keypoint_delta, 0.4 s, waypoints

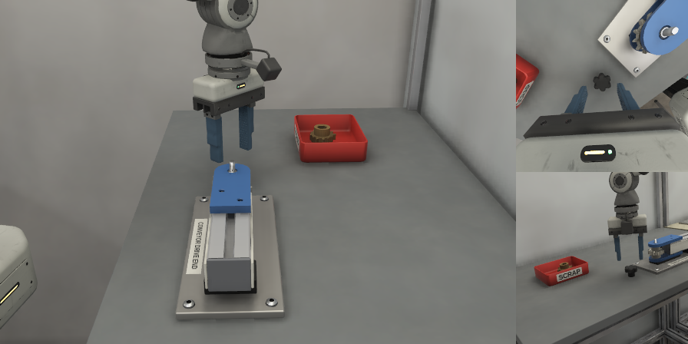R -44 330 778, 0 100 0, -67 0 -75, 56. Camera 397, 0 43 90, 100 1 0

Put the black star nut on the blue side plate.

R499547500501500500502500500
